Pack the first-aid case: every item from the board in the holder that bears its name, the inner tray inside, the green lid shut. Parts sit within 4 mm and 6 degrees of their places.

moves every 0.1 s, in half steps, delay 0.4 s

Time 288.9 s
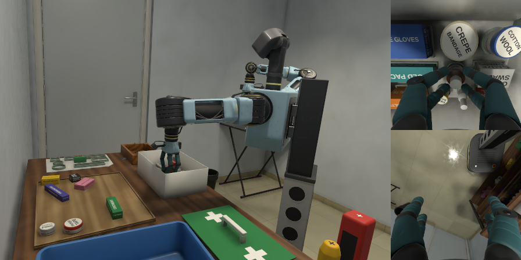C511 R579527621500600500453500412112t519434631i519566631m481566631r481434631e651483596 L478596513501600500448500585021t519519630i519481631m481481631r481519631e482524438

L429434389502434509500
L422448377502426511500
L419462372502420511500i500499500
L417472372504418511500
L417480372506414512500
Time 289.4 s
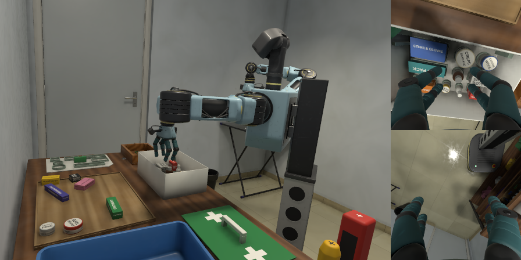C511 R579527621500600500453500412112t519434631i519566631m481566631r481434631e651483596 L470578502497600501428497570049t518533631i519468631m481467631r481533631e486518428

L419486372507414514500
L420492375509414514500
L422496375511414515500
L424500378513414515500
L423504379515414516500
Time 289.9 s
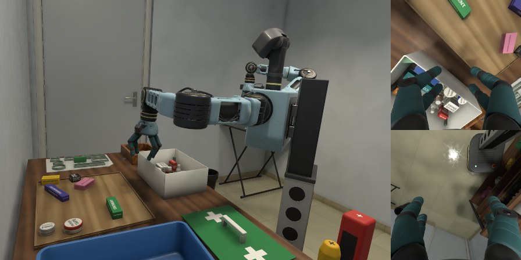C511 R579527621500600500453500412112t519434631i519566631m481566631r481434631e651483596 L452571475489599500402489517051t518533631i519467631m481467631r481533631e498518411

L421508379515414514500
L420512377517414514500
L420516375519414515500
L419522370521416515500
L419530370521420515500
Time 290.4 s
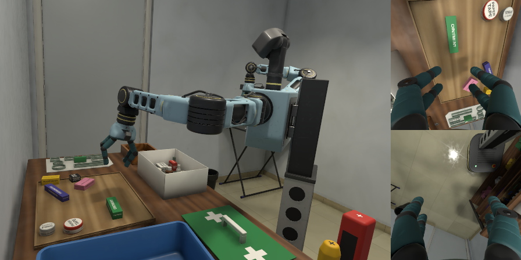C511 R579527621500600500453500412112t519434631i519566631m481566631r481434631e651483597 L435570449479598500413481454051t518534631i519467631m481467631r481533631e507519403

L421540373521422515500
L427548382519430515500
Re500500500 L434554394517438514500e462506530
L448560414514450511500
L460558433510460511500
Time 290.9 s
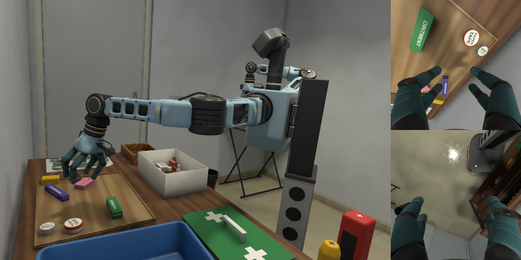C511 R579527621500600500453500412112t519434631i519566631m481566631r481434631e651483596 L417575422471596500458487410051t518534631i519467631m481467631r481533631e508519403

L475556455508472508500
L486548474504480507500
L495534486503486505500
L499518494
hold
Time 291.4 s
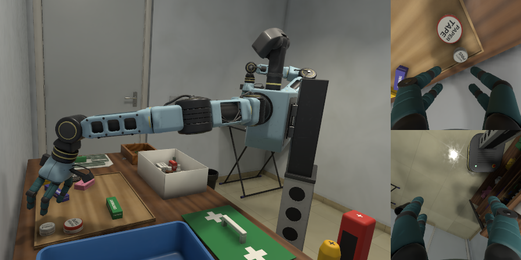C511 R578527620500600500453500412112t519434631i519566631m481566631r481434631e651483596 L404588403465594499498498400051t518534631i519467631m481467631r481533631e499521409

hold
hold
hold
hold
hold
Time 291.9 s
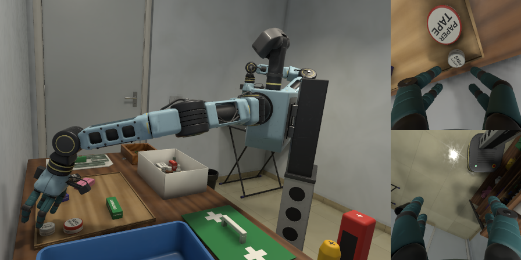C511 R579527620500600500453500412112t519434631i519566631m481566631r481434631e651483596 L403594401463593498505500400051t518534631i519466631m481467631r481533631e497524412

L501498502
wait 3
L504514499
L507530497
L507536497
L504530499
L502518500
L502508500
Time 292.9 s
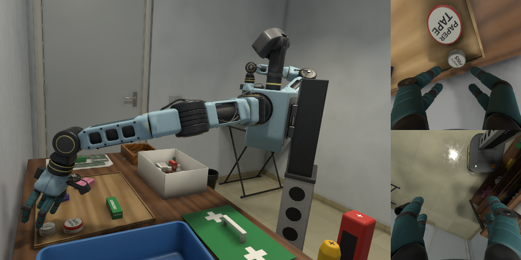C511 R579527620500600500453500412112t519434631i519566631m481566631r481434631e651483596 L403594401463593498505500400051t518534631i519466631m481467631r481533631e497524412

hold
Lt500494500i500506500m500506500r500494500
Lt500488500i500512500m500512500r500488500
Lt500488500i500512500m500512500r500488500
Li500508500m500508500r500492500
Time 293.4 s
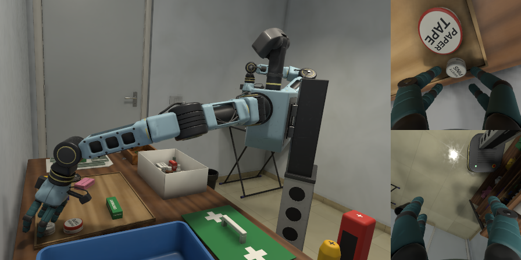C511 R579527620500600500453500412112t519434631i519566631m481566631r481434631e651483596 L403600401463593498505500400051t518534631i519467631m481467631r481533631e496526414

Lt500496498i500507498m500507498r500494498
Lt500491496i500516495m500513495r500487495
Lt500485494i500525490m500521491r500479491
Lt500485495
L502494500t500483495i500526490m500513495r500487495
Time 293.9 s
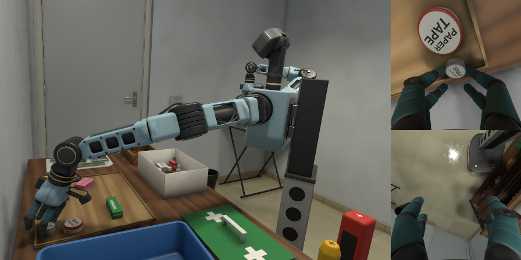C511 R579527620500600500453500412112t519434631i519566631m481566631r481434631e651483596 L403600400463593498505500400032t518523632i519475631m481477631r481522631e496526414

L502478500m500506498r500494498
L504456499
L518436492500502500500t500484495
L533428483
L550438473500502500500
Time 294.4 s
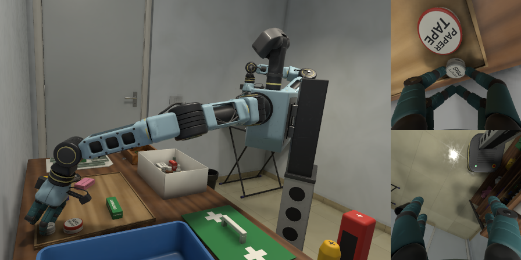C511 R579527620500600500453500412112t519434631i519566631m481566631r481434631e651483596 L403600400463593498505500400029t518522630i519477631m481494625r481506625e496526414

L557458468500504500500
L552484469
L543502475
L526508486
L514504493
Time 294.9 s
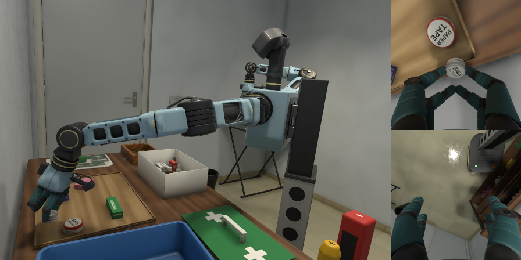C511 R579527620500600500453500412112t519434631i519566631m481566631r481434631e651483596 L408589398463593498505500400029t518522630i519477631m481494626r481506625e503522406

L507500497
hold
hold
B501500500
B507496497
